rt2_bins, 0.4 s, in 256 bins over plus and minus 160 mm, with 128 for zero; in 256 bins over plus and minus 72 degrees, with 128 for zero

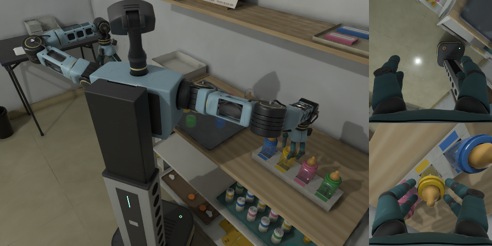R 201 -611 126, 0 0 -100, 95 32 0, 54, tips 18 -35 131, 19 35 131, -19 35 131, -19 -35 131. L 329 341 289, 0 0 -100, 0 -100 0, 112, tips 19 66 131, 19 -66 131, -19 -66 131, -19 66 131. Base. Camera -681 -446 893, 73 27 -62, 34 -94 0

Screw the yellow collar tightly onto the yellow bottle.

0 128 128 128 128 128 175 133 128 128 128 128 128 128 128 128 128 128 128 128 128 128 128 128 128 128 0 128 128 128 128 128 128 128 128 128 128 128 128 128 128 128
